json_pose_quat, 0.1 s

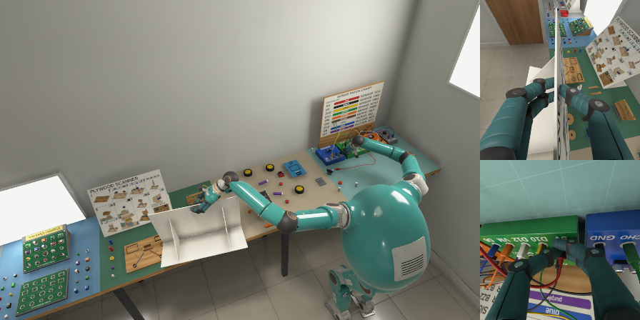R 654 -286 874, 52 -22 -82, 17 97 -16, 0, tips 0 -5 142, 12 -3 142, -12 14 147. L 287 850 1216, 15 77 -62, 98 -18 2, 0, tips 0 5 145, 12 -11 145, -12 -6 145. Base. Camera -692 878 2305, 73 -20 -66, -34 -94 -8
{"right": {"position": [0.654, -0.286, 0.874], "rotation": [0.281, 0.059, 0.953, -0.099], "gripper": 0.000, "thumb": [0.000, -0.005, 0.142], "index": [0.012, -0.003, 0.142], "middle": [-0.012, 0.014, 0.147]}, "left": {"position": [0.287, 0.850, 1.216], "rotation": [0.274, -0.689, -0.578, -0.342], "gripper": 0.000, "thumb": [0.000, 0.005, 0.145], "index": [0.012, -0.011, 0.145], "middle": [-0.012, -0.006, 0.145]}, "base": [0.000, 0.000, 0.000]}

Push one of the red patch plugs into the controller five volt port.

{"right": {"position": [0.653, -0.287, 0.870], "rotation": [0.275, 0.058, 0.954, -0.100], "thumb": [0.000, 0.015, 0.131], "index": [0.012, -0.014, 0.136], "middle": [-0.012, -0.009, 0.137]}, "left": {"position": [0.287, 0.849, 1.217], "rotation": [0.275, -0.689, -0.577, -0.342], "thumb": [0.000, -0.021, 0.128], "index": [0.012, 0.010, 0.134], "middle": [-0.012, 0.021, 0.128]}}
